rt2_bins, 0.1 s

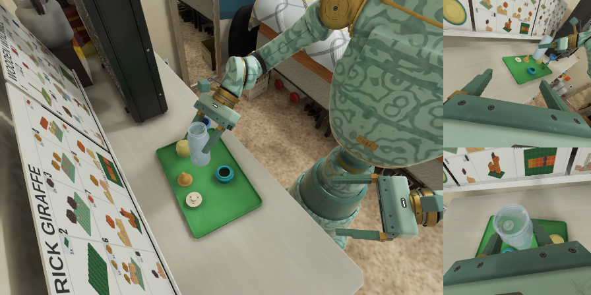R 503 -331 163, 79 -1 -62, -1 -100 0, 56. L 431 27 194, 49 -80 -35, -82 -56 12, 100. Base. Camera 750 -9 692, -42 -40 -81, -68 73 -1

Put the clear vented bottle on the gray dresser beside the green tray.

0 129 147 127 129 128 140 143 132 126 118 127 122 129 23 128 128 128
